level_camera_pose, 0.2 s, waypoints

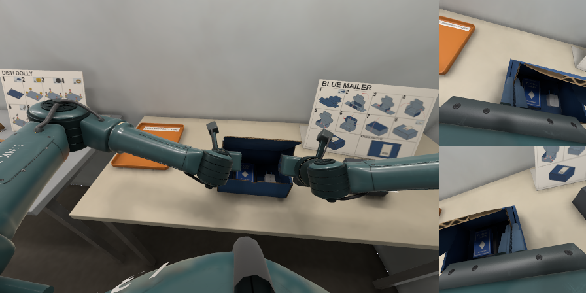R 222 386 358, 10 62 78, 99 4 -16, 2. L 8 389 385, 9 63 78, 99 -1 -10, 2. Base. Camera 534, 0 67 74, 100 0 0
R556596339510562578599504484002 L502597346509563578599499490002 B500500500

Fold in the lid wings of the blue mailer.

R556596340510562578599504484000 L502593351509563577599499489020
